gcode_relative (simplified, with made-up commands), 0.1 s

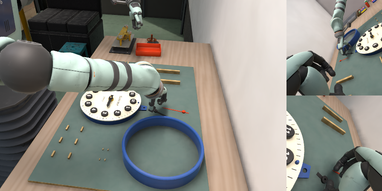R 611 -6 26, 1 1 -100, 51 86 2, 12, tips 14 22 90, 15 57 91, 5 36 63. L 493 313 172, 14 -27 -95, -44 84 -31, 10, tips 14 -23 90, 15 -55 92, 5 -36 62. Base. Camera 622 -597 520, -8 79 -60, 99 12 3

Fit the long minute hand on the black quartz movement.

T1 G91 G1 X-0.2 Y0.2 Z-0.8 A0.0 B0.0 C0.0 S11.9
T2 G91 G1 X0.0 Y0.0 Z0.0 A0.0 B0.0 C0.0 S9.7
